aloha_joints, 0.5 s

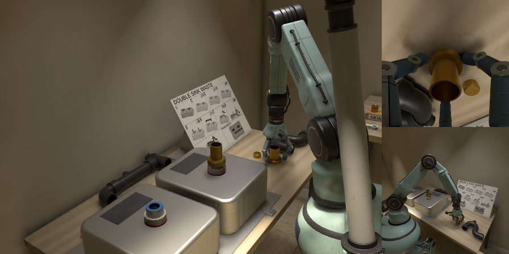R joints 60 35 114 22 26 -81, 190 -394 21, 0 0 -100, 100 3 0, 61, tips 0 -39 146, 33 19 146, -33 19 146. Torso joints 170. Base. Camera -51 947 725, 38 -84 -39, -92 -39 -5
[1.040, 0.618, 1.991, 0.384, 0.460, -1.411, 0.43, 0.000, -0.039, 0.146, 0.033, 0.019, 0.146, -0.033, 0.019, 0.146, 0.170, 0.000, 0.000, 0.000]

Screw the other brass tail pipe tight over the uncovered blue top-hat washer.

[1.036, 0.641, 1.989, 0.402, 0.439, -1.427, 0.47, 0.000, -0.041, 0.147, 0.036, 0.021, 0.147, -0.036, 0.021, 0.146, 0.170, 0.000, 0.000, 0.000]
